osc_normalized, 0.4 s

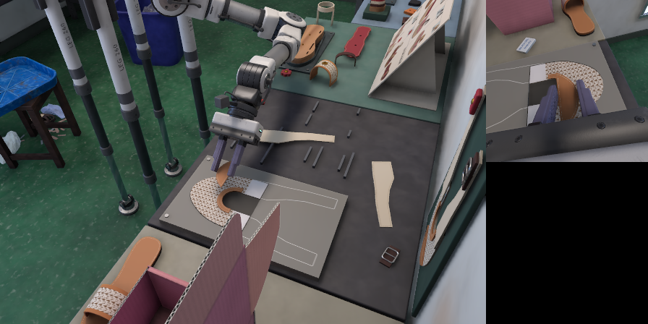R 653 -298 850, 17 -78 -60, -98 -21 0, 31. Base. Camera 1099 -760 1485, -46 55 -69, 80 60 -5

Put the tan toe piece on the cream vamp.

[-0.216, -0.243, -0.141, 0.002, -0.001, -0.014, 0.53, 0.000, 0.000, 0.000]
